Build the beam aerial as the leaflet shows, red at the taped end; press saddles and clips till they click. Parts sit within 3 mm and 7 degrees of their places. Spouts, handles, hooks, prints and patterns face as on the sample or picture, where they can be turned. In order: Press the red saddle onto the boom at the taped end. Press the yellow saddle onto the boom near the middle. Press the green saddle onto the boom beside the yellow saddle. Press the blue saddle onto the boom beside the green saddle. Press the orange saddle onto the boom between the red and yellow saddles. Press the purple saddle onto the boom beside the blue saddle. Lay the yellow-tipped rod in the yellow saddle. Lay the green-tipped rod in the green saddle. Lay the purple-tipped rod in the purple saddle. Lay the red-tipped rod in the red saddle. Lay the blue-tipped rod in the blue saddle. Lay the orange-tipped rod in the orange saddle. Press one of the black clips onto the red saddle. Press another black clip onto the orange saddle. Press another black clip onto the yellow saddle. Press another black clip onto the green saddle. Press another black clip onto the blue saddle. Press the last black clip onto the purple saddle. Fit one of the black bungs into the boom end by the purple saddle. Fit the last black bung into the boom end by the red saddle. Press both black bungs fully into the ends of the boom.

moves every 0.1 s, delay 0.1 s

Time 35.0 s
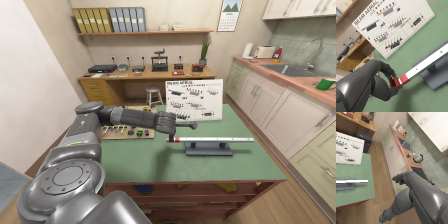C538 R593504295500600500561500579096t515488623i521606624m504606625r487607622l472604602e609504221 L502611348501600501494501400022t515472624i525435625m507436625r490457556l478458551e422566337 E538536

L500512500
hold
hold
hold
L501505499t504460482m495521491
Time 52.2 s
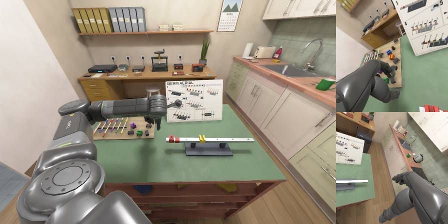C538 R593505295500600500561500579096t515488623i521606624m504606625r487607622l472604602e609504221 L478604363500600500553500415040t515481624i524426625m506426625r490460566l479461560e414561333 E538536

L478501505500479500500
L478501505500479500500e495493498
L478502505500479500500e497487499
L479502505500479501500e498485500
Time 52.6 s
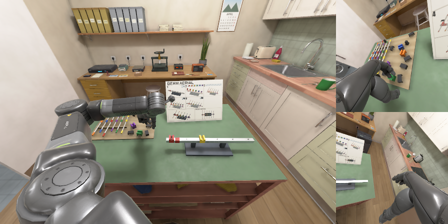C538 R593505295500600500561500579096t515488623i521606624m504606625r487607622l472604602e609504221 L469605365501600501575500434040t515481624i524426625m506426625r490460566l479461560e412559332 E538536

L479503505500479501500e496486499
L480504505500479500500e498489499
L479506505500479500500e496492498
L480508504500479500500e498494499
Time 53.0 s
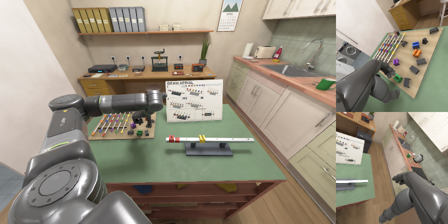C538 R593505295500600500561500579096t515488623i521606624m504606625r487607622l472604602e609504221 L461608368500600500591500458040t515481624i524426625m506426625r490460566l479461560e411554331 E538536

L481509504500479500500
L483510504500480500500
L485512503500481501500
L489512502500484501500
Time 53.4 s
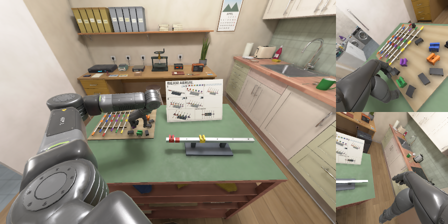C538 R593504295500600500561500579096t515488623i521606624m504606625r487607622l472604602e609504221 L454612369500600500598500481040t515481624i524426625m506426625r490460566l479461560e410554331 E538536

L493511501500488500500
L496510500500493500500
L498510499
L500507499
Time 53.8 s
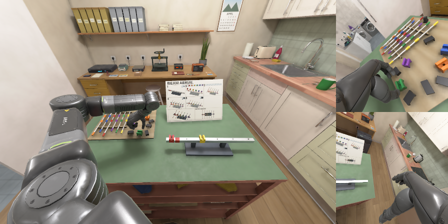C538 R593504295500600500561500579096t515488623i521606624m504606625r487607622l472604602e609504220 L452616370500600500600500493040t515481624i524426625m506426625r490460566l479461560e411555331 E538536

L500503499
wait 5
L501499499
hold
hold
hold
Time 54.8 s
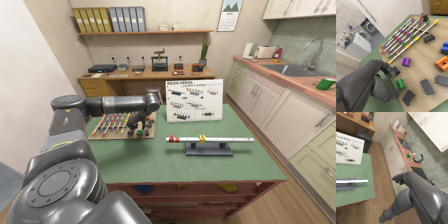C538 R593505295500600500561500579096t515488623i521606624m504606625r487607622l472604602e609504220 L452618370500600500600500493040t515481624i524426625m506426625r490460566l479461560e411555331 E538536

L500507500500501500500
L499515500
L499518500500501500500
L500515500
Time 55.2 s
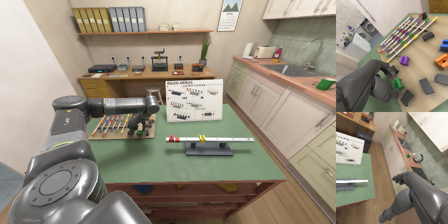C538 R593504295500600500561500579096t515488623i521606624m504606625r487607622l472604602e609504221 L452623370500600500600500491040t515481624i524426625m506426625r490460566l479461560e412556332 E538536

L502509499
hold
L502500498
Lt500498500i500503500m500503500
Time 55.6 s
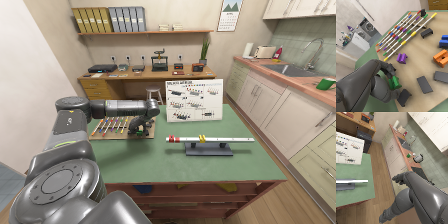C538 R593505295500600500561500579096t515488623i521606624m504606625r487607622l472604602e609504220 L453625370500600500600500491040t515481624i524426625m506426625r490460566l479461560e412557332 E538536

Lt500495500i500505500m500505500
L500499499i500505500m500505500
Lt500496500i500505500m500505500
Lt500496500i500505500m500505500
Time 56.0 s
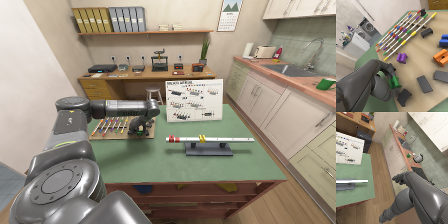C538 R593504295500600500561500579096t515488623i521606624m504606625r487607622l472604602e609504220 L453625370500600500600500491030t515476624i524432625m506431625r490460566l479461560e412557332 E538536

L500499499t500496500i500505500m500505500
Lt500497499i499502499m500501499
Lt501490497i499504498m500503498r500499499l500500498
Lt501483495i499506498m500506497r500500497
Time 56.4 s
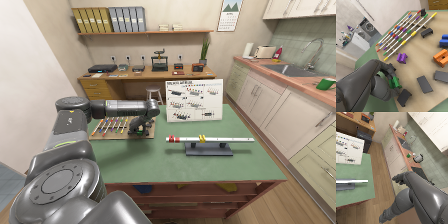C538 R593505295500600500561500579096t515488623i521606624m504606625r487607622l472604602e609504221 L452626370500600500600500491027t515475624i524434625m506433625r490460565l479461559e412557332 E538536

Lt501483495i499508498m500507497l501500497
Lt501484496r500500497
Li499509498m500508498r500500497l501499497
L501495499r500500497
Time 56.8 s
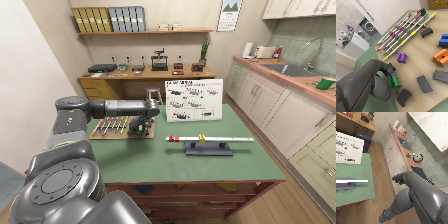C538 R593505295500600500561500579096t515488623i521606624m504606625r487607622l472604602e609504221 L452625370500600500600500491025t515474624i524434625m507434625r490460561l479461555e412557332 E538536

L501487499r500500497l500500498
L502475499500501500500r500499497l500500498
L505464498500504500500t501487497i499507498m499506498l500500498e496489498
L512458497500508500500t501489498i499505499m499504498r500499498l500499498e500483501
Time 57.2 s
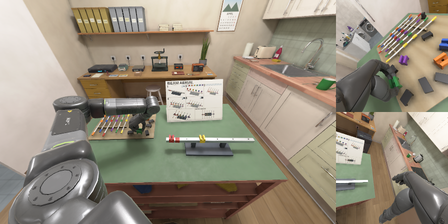C538 R593505295500600500561500579096t515488623i521606624m504606625r487607622l472604602e609504220 L454616370500600500599500488025t515474624i524434625m506434625r491459558l479460553e411555331 E538536

L519458495500512500500e504477504
Re500500499 L526462493500515500500r499499499l500499499e510474506
L536468491500518500500l500499499e518476509
L545476489500520500500e526479513
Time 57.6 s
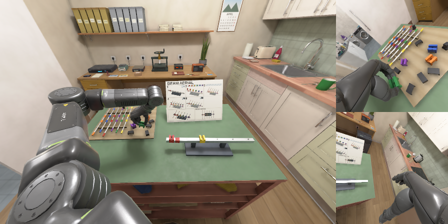C538 R593505295500600500561500579096t515488623i521606624m504606625r487607622l472604602e609504220 L463603368500600500596500471025t515474624i524434625m506434625r490459557l478459552e415546334 E538536

L552485487500521500500r500498499l500499499e533478515
L555492487500521500500e539481516
L556497487500520500500e540480514
L555498487500520500500e544482512
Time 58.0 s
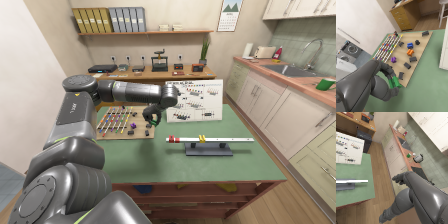C538 R593505295500600500561500579096t515488623i521606624m504606625r487607622l472604602e609504220 L484600363500600500583500445025t515474624i524434625m506434625r490457556l478458551e429539340 E538536

L555499486500521500500t501488497i499507498e543482509
L555498486500521499500
L556499486500521499500t501487497m500505498
L556498487500520499500t501489498i500506499m500504499
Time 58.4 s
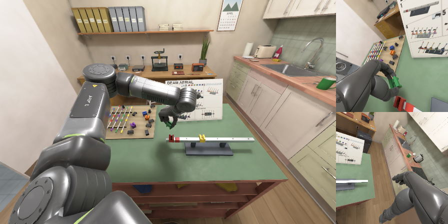C538 R593504295500600500561500579096t515488623i521606624m504606625r487607622l472604602e608504220 L508598358500600500562500421025t515474624i523434625m506434625r490457556l478458551e446532343 E538536

L555499486500520500500t501488497m500505499
L555499486500521500500t501489497m500504499e542495500
L554499486500521499500t501488497i499506498m500505498e539496498
L554498487500521499500t501487497i499507498m500506498e538496496
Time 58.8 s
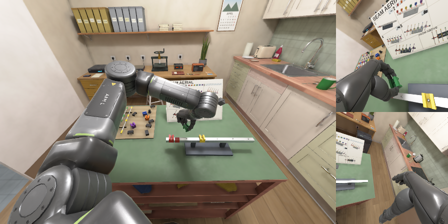C538 R593505295500600500561500579096t515488623i521606624m504606625r487607622l472604602e608504220 L530599353500600500537500407025t515474624i524434625m506434625r490457556l478458551e463531344 E538536

L554499486500521499500t501485496i499508498m500507498e537499495
L554500487500520499500t501484496i499508498e538500493
L551503487500519499500
L547505489500518500500m499507497
